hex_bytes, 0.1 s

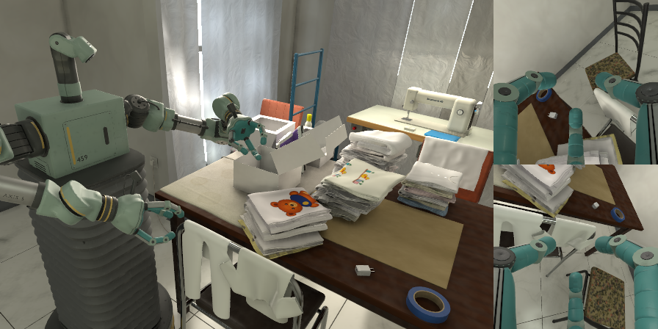R -174 511 721, 79 46 40, 47 -5 -88, 51, tips 0 -34 147, 29 17 147, -29 17 147. L 38 403 948, 42 31 -86, -89 -4 -45, 51, tips 0 34 147, 29 -17 147, -29 -17 147. Camera 1554, 1 43 90, 100 -3 0

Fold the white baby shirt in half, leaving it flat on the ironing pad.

7E47CE8DF79378D897A348008008008008008008008008007447E78E47F57687EFA23800800800800800800800800800
